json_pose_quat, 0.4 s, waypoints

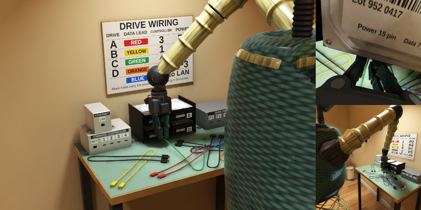R 715 -43 53, -8 1 -100, -11 -99 0, 13. Base. Camera -493 692 619, 82 -49 -30, -52 -85 -3
{"arm": {"position": [0.715, -0.043, 0.053], "rotation": [0.002, -0.998, 0.053, 0.041], "gripper": 0.013}, "base": [0.000, 0.000, 0.000]}

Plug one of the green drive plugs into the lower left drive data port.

{"arm": {"position": [0.721, -0.044, 0.051], "rotation": [0.003, -0.998, 0.057, 0.037], "gripper": 0.007}}
